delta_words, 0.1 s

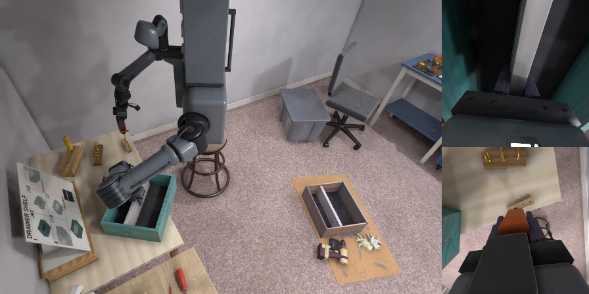R -541 1130 1236, -23 97 -8, -36 0 93, 46. L -372 1273 787, 0 100 1, 99 0 -13, 24. Base. Camera 2222, 4 72 69, 100 -5 0

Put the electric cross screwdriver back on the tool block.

R right 7 up 29 away 1 tipnear 3 cw 1 tipleft 1 close 10 L up 3 tipright 1 close 24 B500500500
